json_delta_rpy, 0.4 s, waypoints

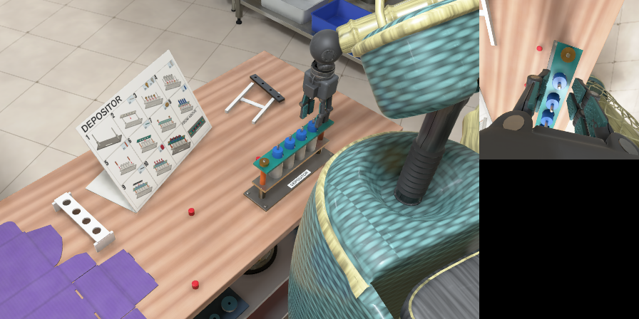R 585 -221 200, 1 0 -100, -95 -32 -1, 43. Base. Camera -257 457 1106, 62 -32 -72, -45 -90 2

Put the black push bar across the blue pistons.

{"arm": {"position": {"x": 53.5, "y": -7.5, "z": 22.9}, "rotation": {"roll": 0.1, "pitch": 0.8, "yaw": 10.8}, "grip": 0.36}}
